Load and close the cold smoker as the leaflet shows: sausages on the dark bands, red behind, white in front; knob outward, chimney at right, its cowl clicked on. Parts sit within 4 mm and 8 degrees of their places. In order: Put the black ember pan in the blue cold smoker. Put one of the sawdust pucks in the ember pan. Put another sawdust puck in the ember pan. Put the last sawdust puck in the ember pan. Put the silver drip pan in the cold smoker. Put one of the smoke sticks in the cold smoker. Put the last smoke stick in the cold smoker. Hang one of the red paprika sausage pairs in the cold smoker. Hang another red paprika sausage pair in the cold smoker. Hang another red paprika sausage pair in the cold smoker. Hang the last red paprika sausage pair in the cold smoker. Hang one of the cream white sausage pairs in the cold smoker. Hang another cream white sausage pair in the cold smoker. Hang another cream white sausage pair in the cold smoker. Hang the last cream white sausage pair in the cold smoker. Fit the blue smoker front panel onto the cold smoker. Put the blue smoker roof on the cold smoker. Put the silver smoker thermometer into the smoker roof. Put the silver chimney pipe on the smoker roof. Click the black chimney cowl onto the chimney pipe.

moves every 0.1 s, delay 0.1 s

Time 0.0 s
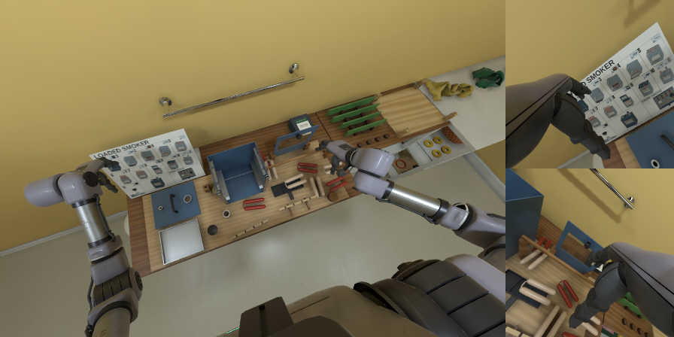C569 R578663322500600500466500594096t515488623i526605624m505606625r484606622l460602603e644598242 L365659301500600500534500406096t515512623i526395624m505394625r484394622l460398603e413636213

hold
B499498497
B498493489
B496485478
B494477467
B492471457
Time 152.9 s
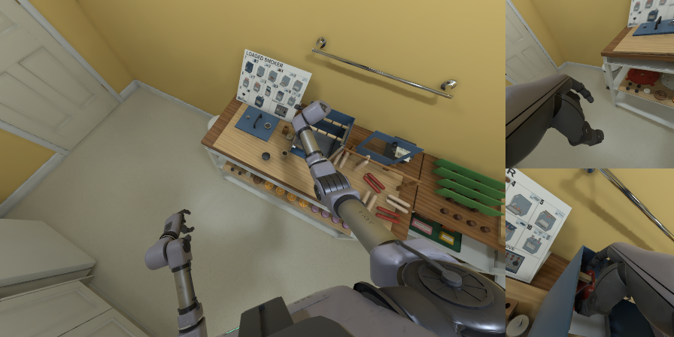C569 R576673394509598517561481577039t515507624i523579626m505544565r488542558l472540552e560626285 L424697266525596511545499411036t515489624i524419626m505457574r489460566l473462559e461644167

Ri501507499
R500493501
R500483500i501507499
R500472499i501507500
R499466497
R497464494
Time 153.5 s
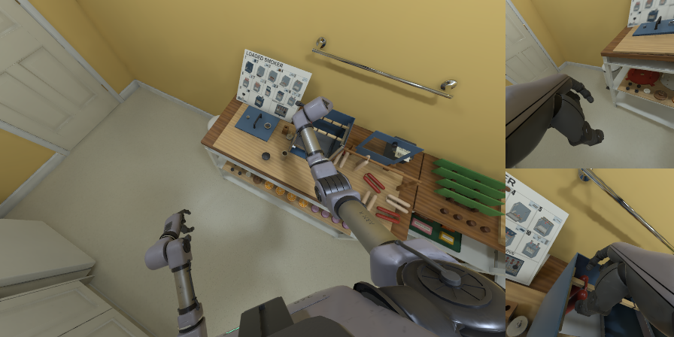C569 R575663393509598517561481577042t515508624i524586625m505544565r488542558l472540552e561627284 L424697266525596511545499411036t515489624i524419626m505457574r489460566l473462559e461644167

R493463488i500499500m500499504r500499504l500499503
R493467487t500501500i500497501m500500506r500499505l500498505
R494475489m500500506r500499505l500498505
R496485493m500500505r500499504l500499504
R498494497r500499503
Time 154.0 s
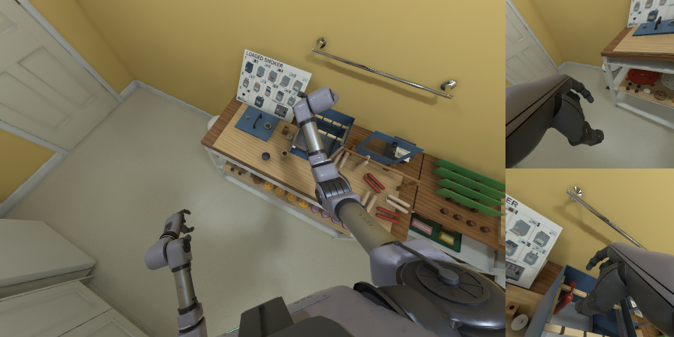C568 R572648387509598518561481577040t515509624i524584626m505543572r489541564l473538558e561628282 L424697266525596511545499411036t515489624i524419626m505457574r489460566l473462559e461644167

Rm500500502
Rr500500501
Rm500500501
B498497497
B490489487
B479477473
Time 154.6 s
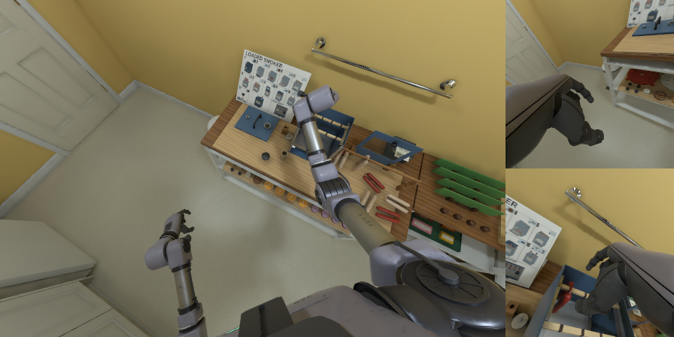C568 R581651384509598517563481576039t515509624i524584626m505543574r489540566l473538559e569631279 L431700265525596511544499410036t515489624i524419626m505457574r489460566l473462559e467647165

B468467461
B463461455
B463461455
B466464458
B472471466
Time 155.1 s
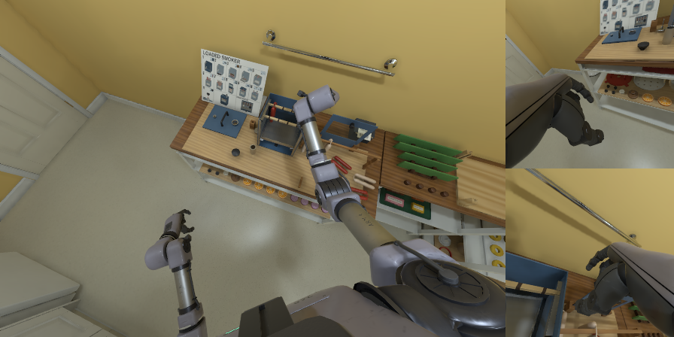C568 R581655380509598517563481576039t515509624i524584626m505543574r489540566l473538559e564636277 L431704261525596511544499410036t515489624i524419626m505457574r489460566l473462559e464651162

R499500500 B483482479
hold
hold
hold
hold
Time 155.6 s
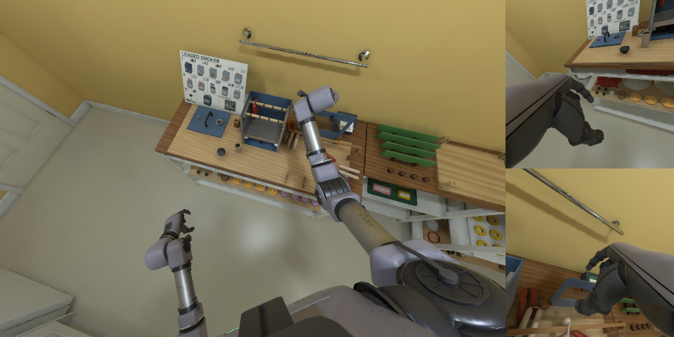C569 R571653387508598517561481577039t515509624i524584626m505543574r489540566l473538559e561634281 L423702265524596511545499411036t515489624i524419626m505457574r489460566l473462559e461649166

hold
hold
hold
R508507491t500499500i500502500
R516516480499499501500t500495500i500505500
R525525469498498501500
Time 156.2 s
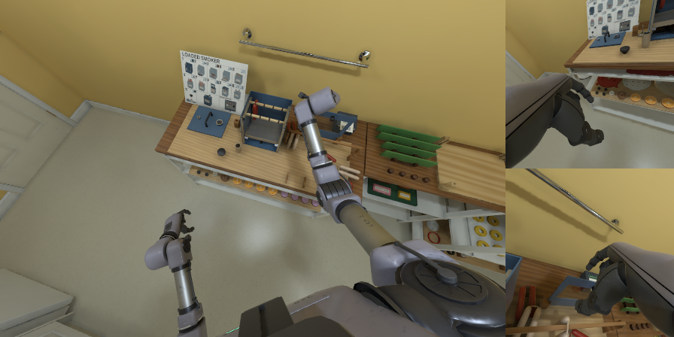C569 R576651384509598517561481577040t515508624i524585626m505543574r489540566l473538559e565631280 L427698264525596512546499411036t515489624i524419626m505457574r489460566l473462559e464645165

R529528465497498501500t500496500i500503500
R531530463497499501500
R532531461498499501500
R533532460498498501500
R532530461497498501500
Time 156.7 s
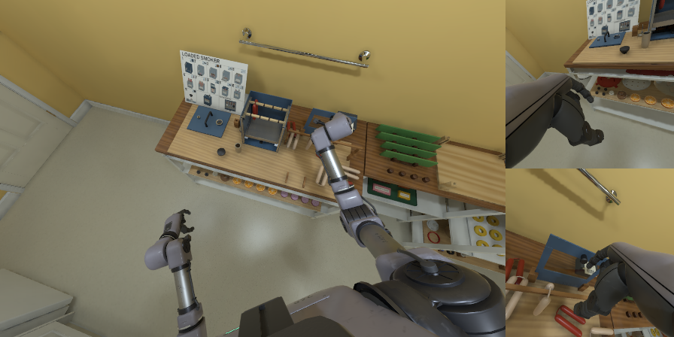C569 R591672363506599513559486580047t515503624i524589626m505543574r489540566l473538559e587643257 L424703264525596511545499411036t515489624i524419626m505457574r489460566l473462559e460649166

R532531461497498501500
R531530462497498502500
R532531461497498502500
R532530462
R532531462498499501500
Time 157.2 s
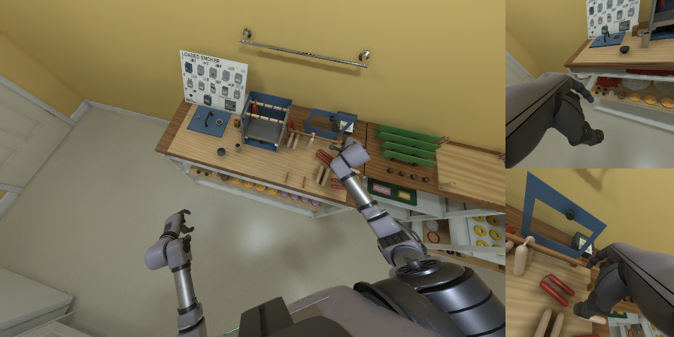C569 R608689342504600509556491582047t515503624i524589626m505543574r489540566l473538559e610636237 L424702265525596511545499411036t515489624i524419626m505457574r489460566l473462559e460649166

R532531461497498501500
R532530461497498501500
R531529462498498502500
R530529463498499502500
R527526468498499501500
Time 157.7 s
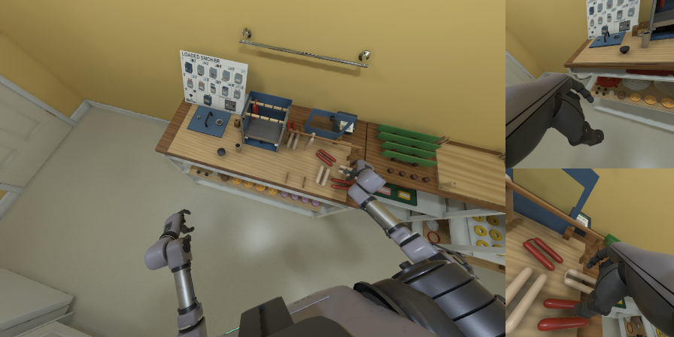C569 R625705321501600504554496584047t515503624i524589626m505543574r489540566l473538559e623625224 L424703264525596511545499411036t515489624i524419626m505457574r489460566l473462559e460649166

R519520476498499500500
R514513483499499500500
R507506492
hold
hold
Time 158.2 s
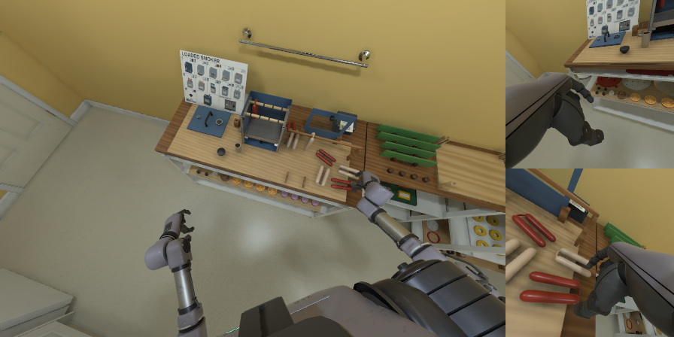C569 R631711313501600503553497585047t515503624i524589626m505543574r489540566l473538559e624623220 L424703265525596511545499411036t515489624i524419626m505457574r489460566l473462559e460649166

hold
R500500499
hold
hold
hold
R500511501
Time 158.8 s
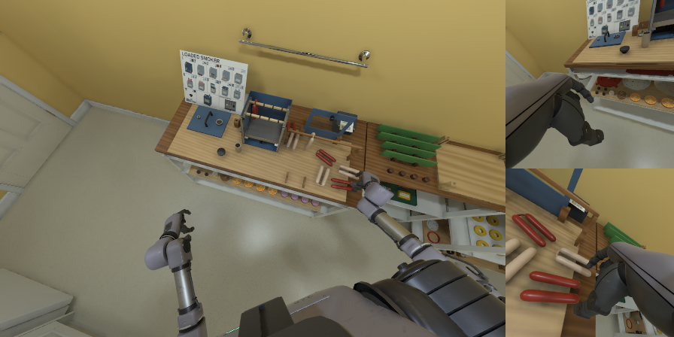C569 R631711313501600503553497585047t515503624i524589626m505543574r489540566l473538559e624623220 L424703265525596511545499411036t515489624i524419626m505457574r489460566l473462559e460649166

R499523501499500500500
R498529501
R499527501t500502500
R499524500t501505500i500497500
R499519500500499500500t500505500
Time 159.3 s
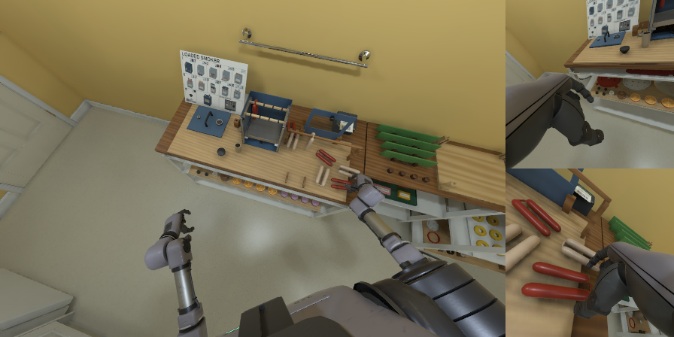C569 R630724313501600501553498585045t515505624i524588626m505543574r489540566l473538559e613634222 L424702265525596511545499411036t515489624i524419626m505457574r489460566l473462559e460649166

R499511500t500503500i500497500
Rt500503500i500497500
Rt500512500i499489500m500500498r500500498l500500499
R501500500t500500501i500499500m500501500r500500501l500500501
Rt500497500m500500501r500500501l500500501
